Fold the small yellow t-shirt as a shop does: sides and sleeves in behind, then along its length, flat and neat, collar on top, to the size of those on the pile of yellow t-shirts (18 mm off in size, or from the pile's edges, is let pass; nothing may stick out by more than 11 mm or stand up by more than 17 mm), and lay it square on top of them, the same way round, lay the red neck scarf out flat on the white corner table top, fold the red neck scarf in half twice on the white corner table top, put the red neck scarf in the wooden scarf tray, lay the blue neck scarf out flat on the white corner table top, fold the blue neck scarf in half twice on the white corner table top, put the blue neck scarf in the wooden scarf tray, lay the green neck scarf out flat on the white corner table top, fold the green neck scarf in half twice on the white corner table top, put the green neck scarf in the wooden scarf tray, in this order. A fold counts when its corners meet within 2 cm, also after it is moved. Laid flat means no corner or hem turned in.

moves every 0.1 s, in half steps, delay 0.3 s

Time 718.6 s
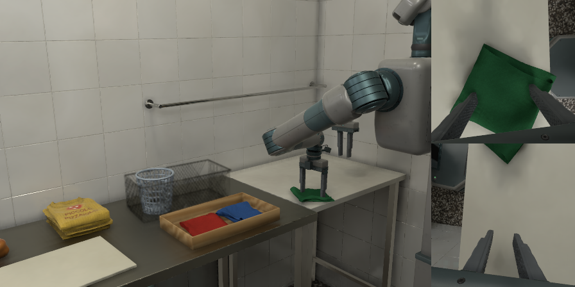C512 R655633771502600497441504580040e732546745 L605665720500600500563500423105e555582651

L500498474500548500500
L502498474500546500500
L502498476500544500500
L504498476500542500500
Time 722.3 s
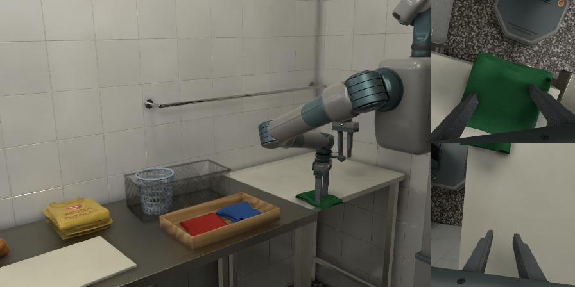C512 R655633771502600497441504580040e732546745 L612665706500600500452500412105e550576652

L501460494500490500496
L503460492500482500500
L505456490502476498500
L507458487506470498500
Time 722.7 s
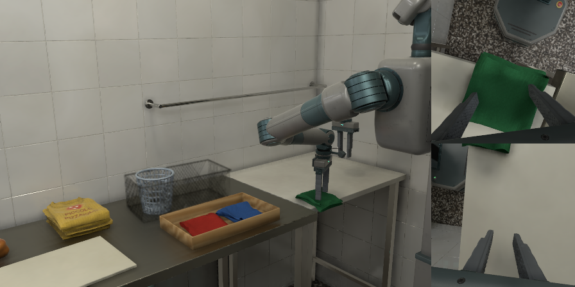C512 R655633771502600497441504580040e732546745 L612660706500600500453500412102e549573653

L507462483510464497495
L509468483516462497500
L509474483520460498500e480506480
L506478481522460498500
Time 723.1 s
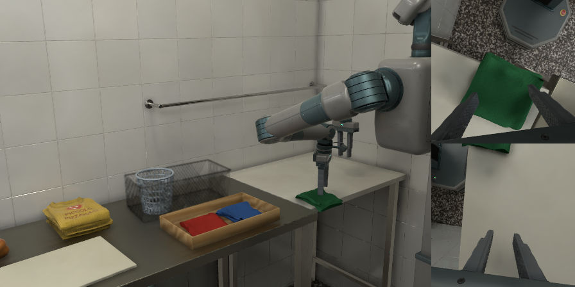C512 R655633771502600497441504580040e732546745 L613653705500600501463501407101e547571652

L506480481522460498495
L506484481522462498500
L506488481524462498500
L509490483524462498500
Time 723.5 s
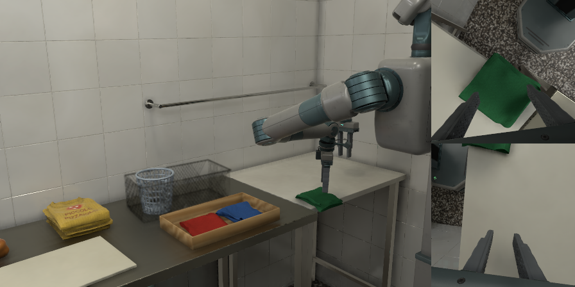C512 R655633771502600497441504580040e732546745 L614649703500599511485511402096e544572649

L509492483524462500496
L509496483524464504500
L509498483527464506500
L509500483527464508500
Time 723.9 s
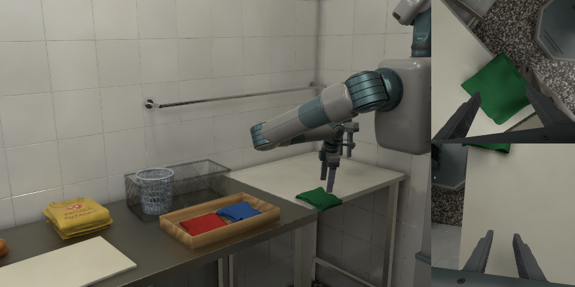C512 R655633771502600497441504580040e732546745 L615647700497597523506523403091e543577645

L509500483527464510496
L509500483527464510500
L509502483527464510500
L509506483527466510500
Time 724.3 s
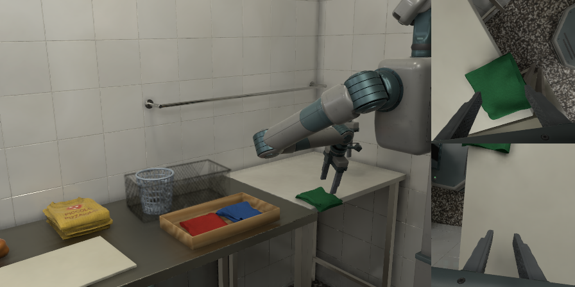C512 R655633771502600497441504580040e732546745 L617646698489593535525537410087e546583642

L507512483525470510497
L505520486523474512500
L505526490519480512500
L505528492515484511500
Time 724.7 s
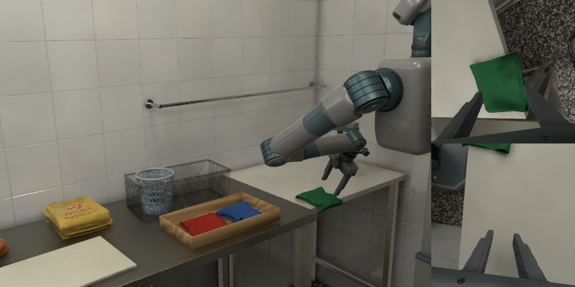C512 R655633771502600497441504580040e732546745 L618647696476586545539551423083e553592642

L503524494511488507500
L501516494
L500508496504496502500
hold
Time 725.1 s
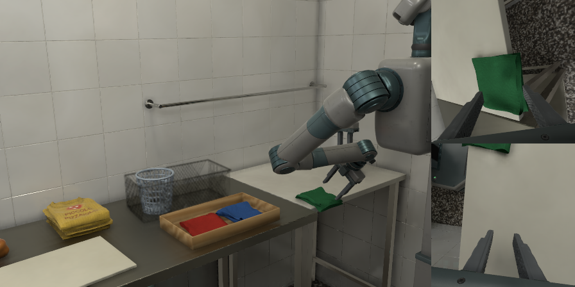C512 R655633771502600497441504580040e732546745 L619651695465579551545562435080e561598641

hold
hold
L500518500500502500504
L500538502500502500508e502506496
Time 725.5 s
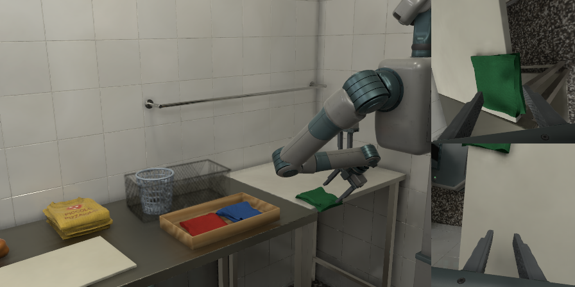C512 R655633771502600497441504580040e732546745 L619653694462577552546564439080e563600641

L498556504502500502500e503510492
L495558506
L489554515504500502500
L480546524504500502500
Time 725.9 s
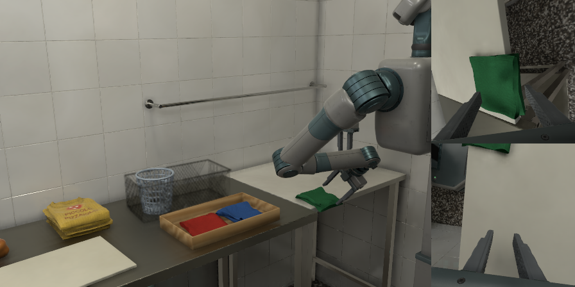C512 R655633771502600497441504580040e732546745 L620656694462576552545564438088e563601640

L473532532504500502500
L471520537502500502503
L473510532
L478502526
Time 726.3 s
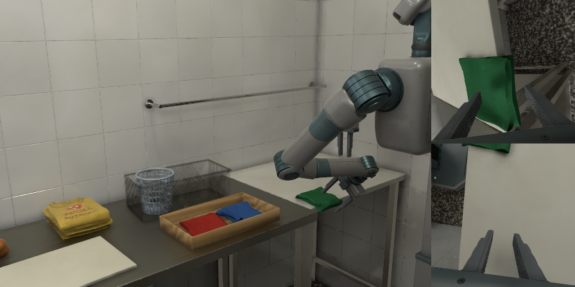C512 R655633771502600497441504580040e732546745 L619664696461575553545566439088e564603639

L487494515
L495488506502502500487
L500480496
L503474490500500500472
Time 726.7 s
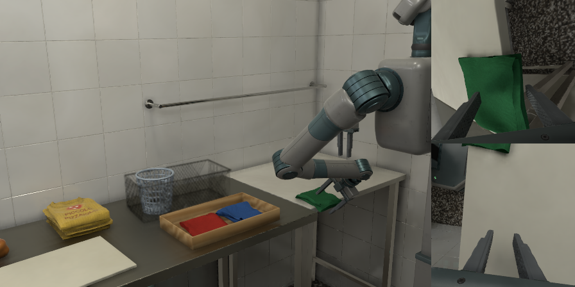C512 R655633771502600497441504580040e732546745 L614668702460574554544567440091e562602639

L507470485e497490510
L505466490502500500487
L509472487
L505474490502500502489
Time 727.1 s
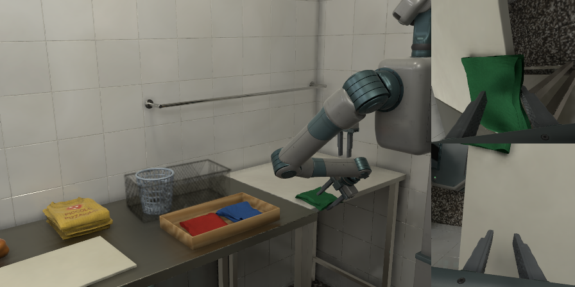C512 R655633771502600497441504580040e732546745 L614666703461575554544567440063e561601639

L507488487
L507494487
L505500490
L503500492500500500500
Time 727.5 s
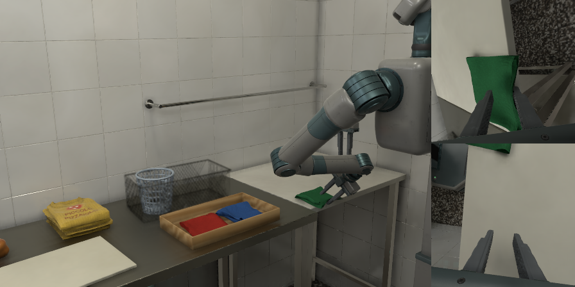C512 R655633771502600497441504580040e732546745 L615661701461574554544567440040e561600640

hold
hold
hold
L502502496500500500491
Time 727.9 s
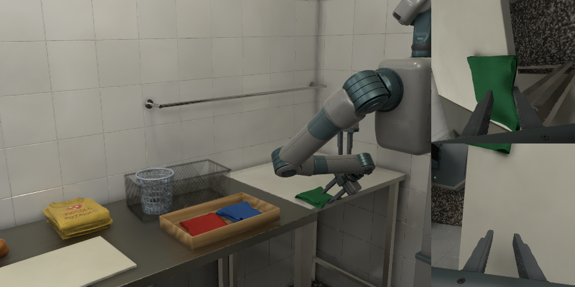C512 R655633771502600497441504580040e732546745 L616661700460574554544567440040e562600640

L503504494500500500482
L505506490
L505506490500500500492
L505508490
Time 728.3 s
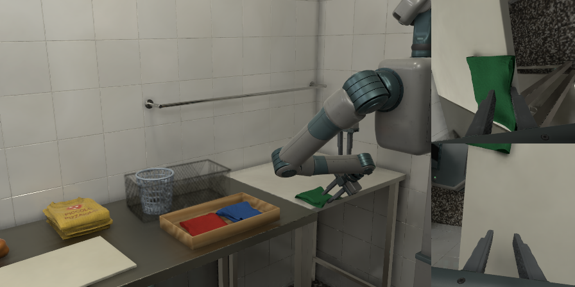C512 R655633771502600497441504580040e732546745 L616661700460574554544567440031e562600640

L505508490500500500486
L505508490
L505506490
hold
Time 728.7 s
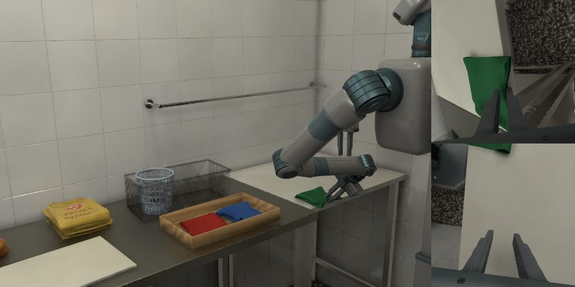C512 R655633771502600497441504580040e732546745 L617663699460574554544567440004e563601640

hold
hold
hold
L500494498500500498500
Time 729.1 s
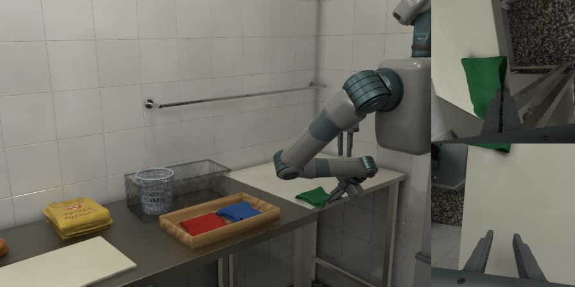C512 R655633771502600497441504580040e732546745 L618664698460574554544567440004e563602639

L500486498498500498500
L498474500496500496500
L496464502496500496500
L492452505494500495500
L493442507494500495500e480468520
L487432511491500493500
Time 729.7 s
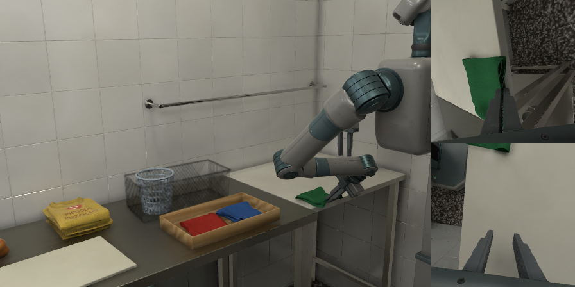C512 R655633771502600497441504580040e732546745 L618662698461575553544566439004e563602639

L485424513489500493500
L479420516489500493500
L473418516489500493500
L469420517491500493500
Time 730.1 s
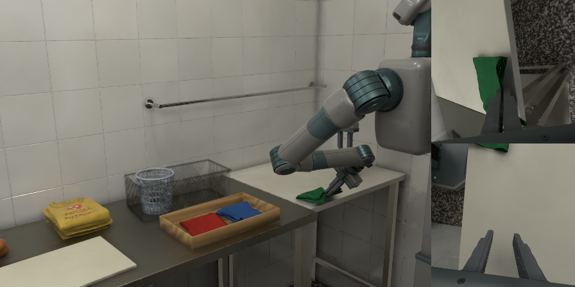C512 R655633771502600497441504580040e732546745 L617654699463578550546562437003e560597642

L465420517489500493500
L461424515491500493500e457438516
L455426514492498495500e448414522
L448430506e438392523
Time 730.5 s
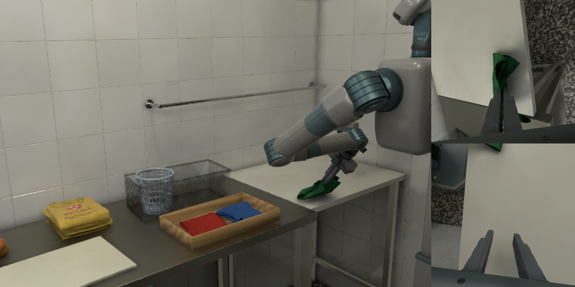C512 R655633771502600497441504580040e732546745 L613641702467583546549556433003e555590645

L442434499498500498500e431380516
L435440487500500500500e428386500
L430446478502500502500e430410482
L425454472e433436463
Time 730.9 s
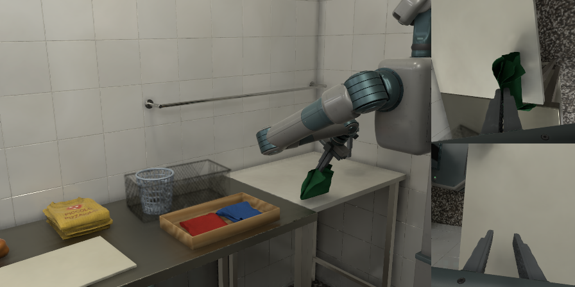C512 R655633771502600497441504580040e732546745 L607631705469585542551552431003e547579648

L423458468502500502500e434454449
L423462466502500502500e435464441
L421466464502500502500e436466435
L421470462502500502500
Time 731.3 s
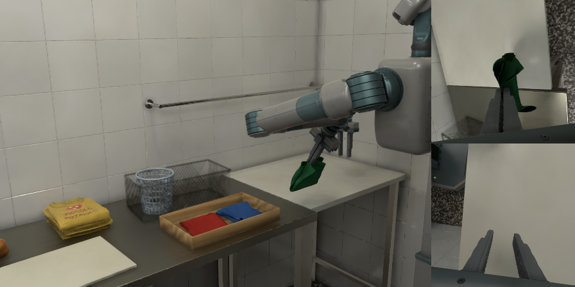C512 R655633771502600497441504580040e732546745 L595621703469585542550552431003e536563646

L421474462504500504500
L421478462
L420484461
L418488461502498504500
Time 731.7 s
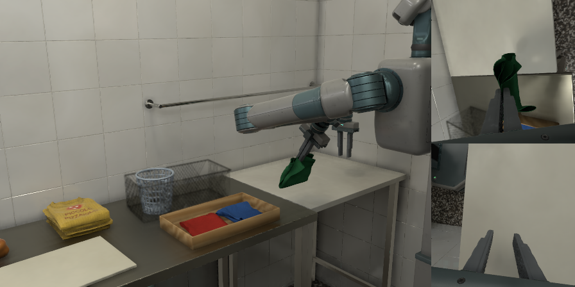C512 R655633771502600497441504580040e732546745 L583615698469584543550554432003e526557636

L417492463504498504500
L417496463504500504500
L416498461504500504500
L418498459504500504500
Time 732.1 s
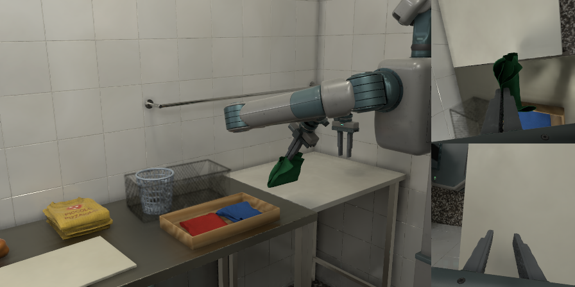C512 R655633771502600497441504580040e732546745 L571613693467583545549555433003e517554623

L418496459506500503500
L420496461506500503500
L420496461506500503500
L420498461504500504500
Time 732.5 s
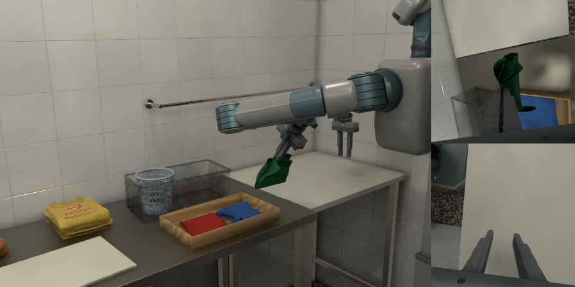C512 R655633771502600497441504580040e732546745 L556612686465581547548558434003e510551607

L418498461504500504500
L418498461504500504500
L420500461504500504500
L425506462
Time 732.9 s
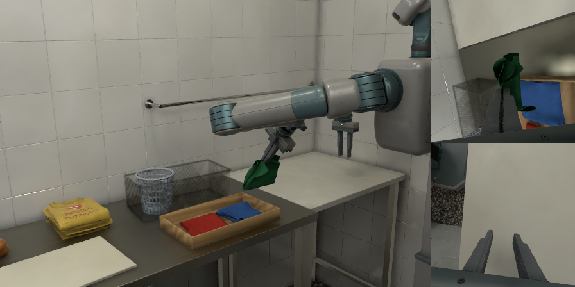C512 R655633770502600497441504580040e732546745 L543612680464579549547561436003e506549590

L429512464
L435516467502500502500
L444518473
L454518478502500502500
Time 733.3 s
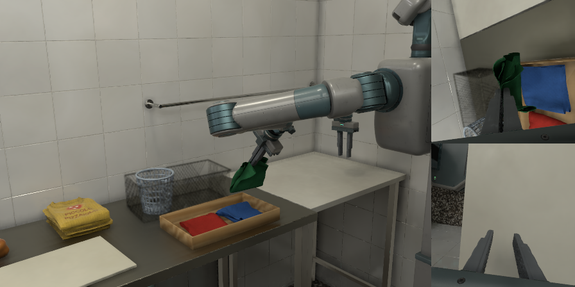C512 R655633770502600497441504580040e732546745 L532612675463578551546563437003e504546573

L462514481
L471510484
L479508488
hold
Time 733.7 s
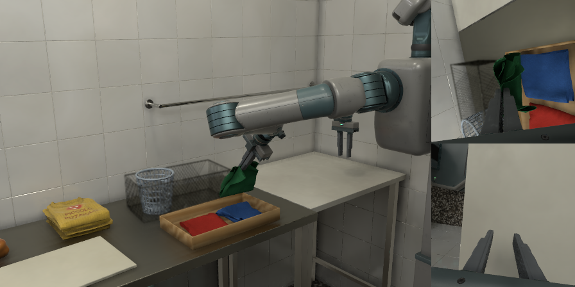C512 R655633770502600497441504580040e732546745 L520615670462577551546564438003e505545563

hold
hold
L502498498
hold
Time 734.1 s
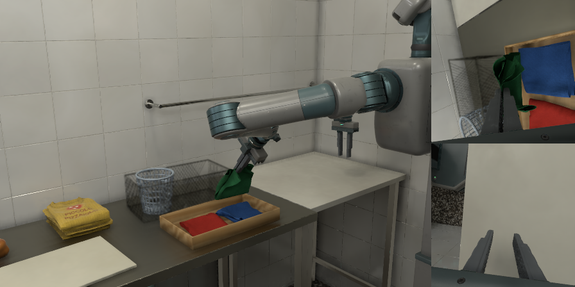C512 R655633770502600497441504580040e732546745 L516617668462577552545564438003e505544559

hold
hold
hold
L504498500
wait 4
L502502500
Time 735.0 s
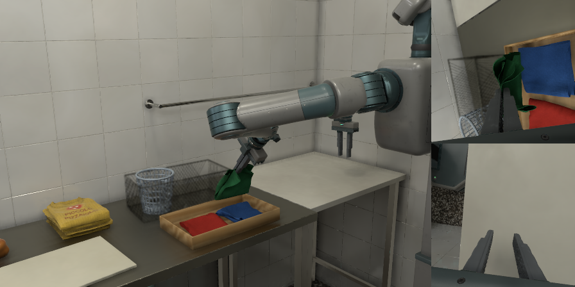C512 R655633770502600497441504580040e732546745 L516617668462577552545564438003e505544559

L500508500
L500516502
L498522502
L498530502
L498538500e499510512
L502542500
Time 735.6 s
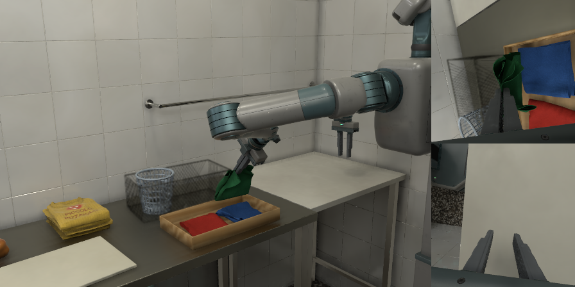C512 R655633770502600497441504580040e732546745 L516619668462577552546564438003e505545559

L504544498
L507542493
L509540487
L514536481
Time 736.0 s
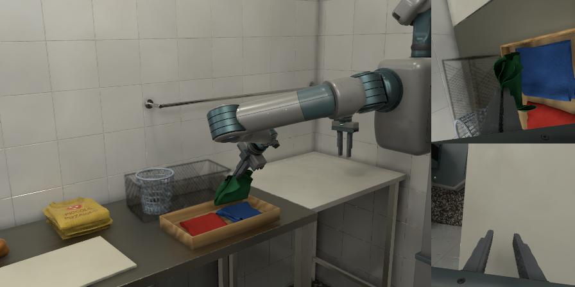C512 R655633770502600497441504580040e732546745 L515624669462577552546564438003e506547560

L520530474
L522528470
L522528470
L522528472
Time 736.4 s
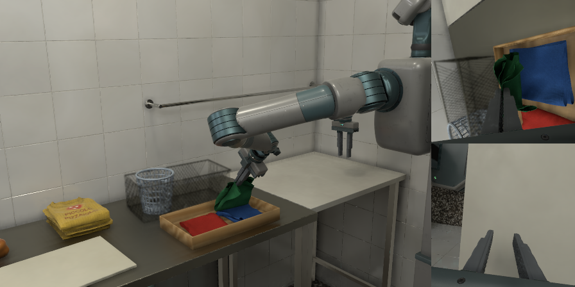C512 R655633770502600497441504580040e732546745 L516631668462577552546564438003e506550561

L520528474
L518524478
L514520481
L513516485
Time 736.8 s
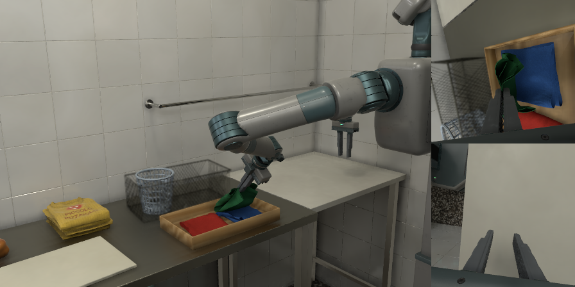C512 R655633770502600497441504580040e732546745 L519636663462577552545564438003e507552559

L509510487
hold
L504502496
hold
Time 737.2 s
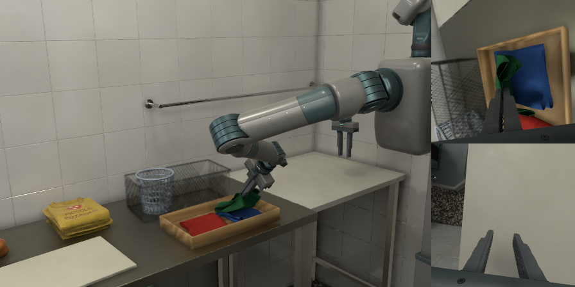C512 R655633770502600497441504580040e732546745 L522640660462577552545564438003e508554558

hold
hold
L504502496
L505504494
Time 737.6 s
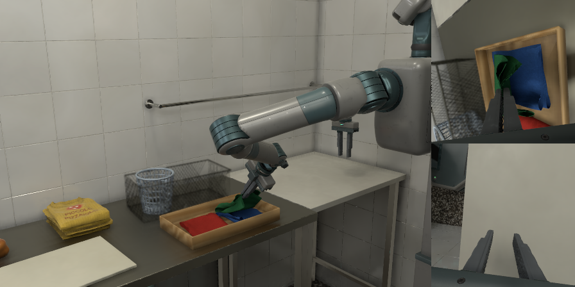C512 R655633770502600497441504580040e732546745 L522641659462577552545564438003e508555558

L507510491
L509514489
L511520485
L513524483
L515526483
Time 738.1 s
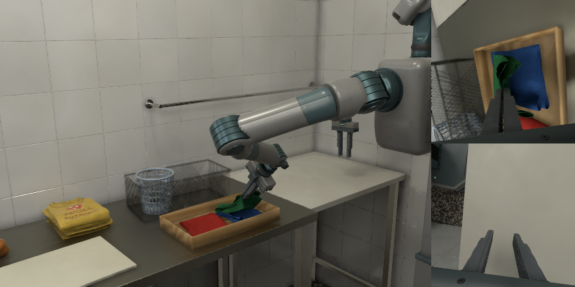C512 R655633770502600497441504580040e732546745 L523642659462577552545564438003e508555557

L515528483
L513530485
L511532485
L509530487
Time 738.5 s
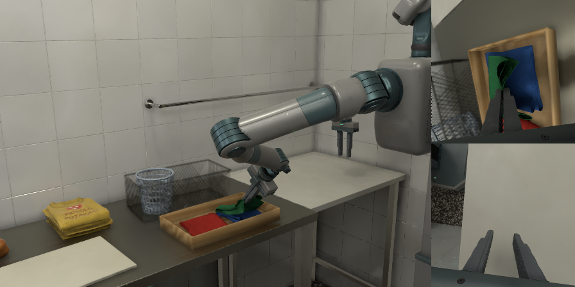C512 R655633770502600497441504580040e732546745 L524646656462577552545564438003e509557557

L509528487e503512508
L509526491
L507522493
L505516494
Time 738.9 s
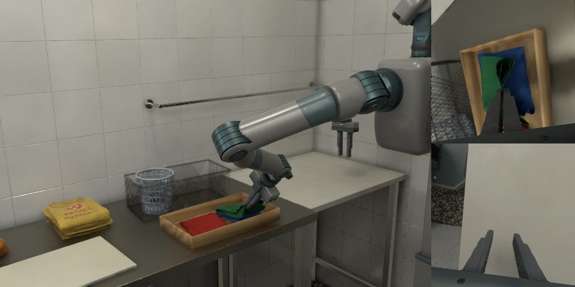C512 R655633770502600497441504580040e732546745 L526651654462577552545564438003e509560557

L504512496
hold
hold
hold
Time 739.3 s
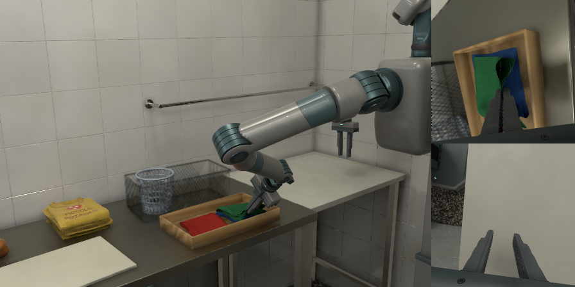C512 R655633770502600497441504580040e732546745 L527655653462577552545564438003e510562557

L502498498
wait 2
L502504498
L500508498
L500508500
L500504500500500500511
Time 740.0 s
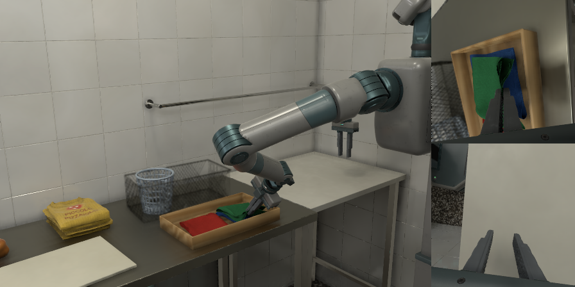C512 R655633770502600497441504580040e732546745 L527656653462577552545564438003e510562558

L498496502
L496492504500500500510
L495488508
L495488508500500500508
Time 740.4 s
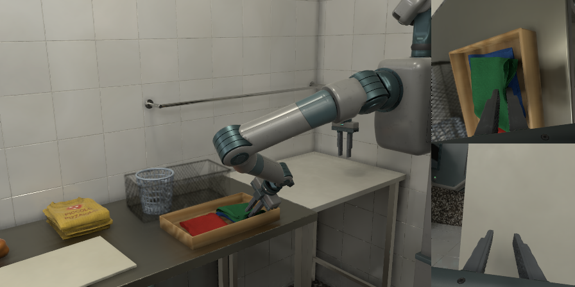C512 R655633770502600497441504580040e732546745 L527657653462577552545564438014e510563558

L497488506498500498500
L500488502494500495504
L502488498491500493500
L505490494487500491500
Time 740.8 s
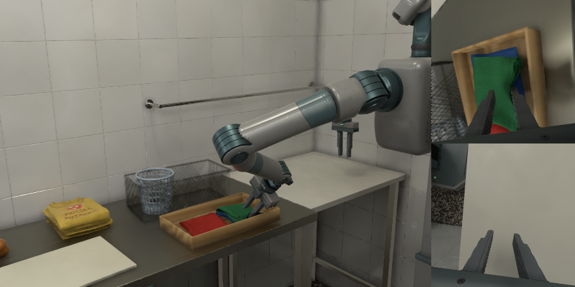C512 R655633770502600497441504580040e732546745 L526656654462577552545564438033e510562558

L509490487485500489500
L513486485485500489504
L514482481487500489500
L514476481489500491500
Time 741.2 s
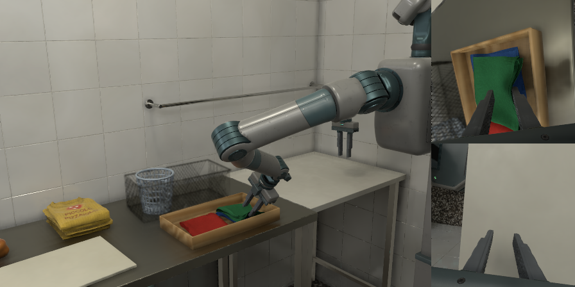C512 R655633770502600497441504580040e732546745 L526655654465581547548559435037e509560559

L514470481489500493500
L513462483489500493500
L511448487
L507438489
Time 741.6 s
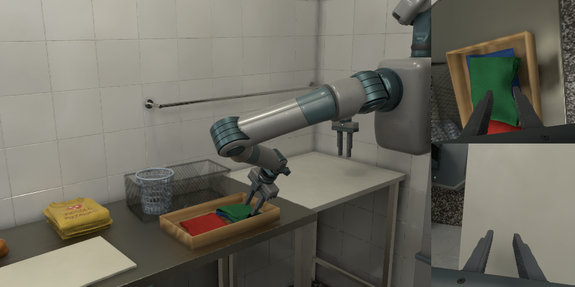C512 R655633770502600497441504580040e732546745 L528652651470586541551551431041e508556559

L507430491
L505430494e495466490
L504448496e496474494
L504470498e496484500
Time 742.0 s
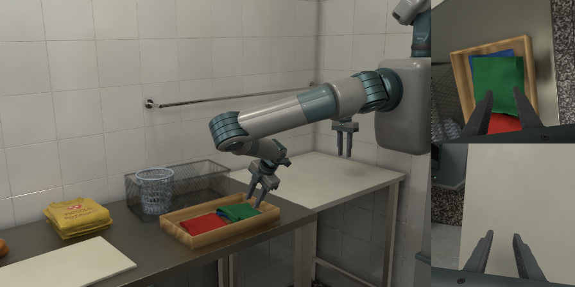C512 R655633770502600497441504580040e732546745 L529645649472588538552547429041e507552557

hold
L502496498
hold
hold
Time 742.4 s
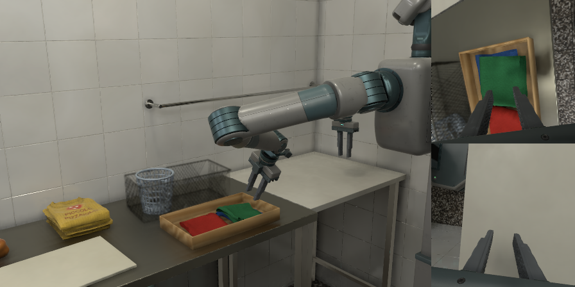C512 R655633770502600497441504580040e732546745 L530636649472588538552547429041e507548555

R504494496500500500521 L504492498498500500510
R507490491500500500540 L506486498498500498533
R509486489500500500539 L510478497496500496500
R509486489500500500529 L514472495494500495529
R509486489 L520466494489500493500
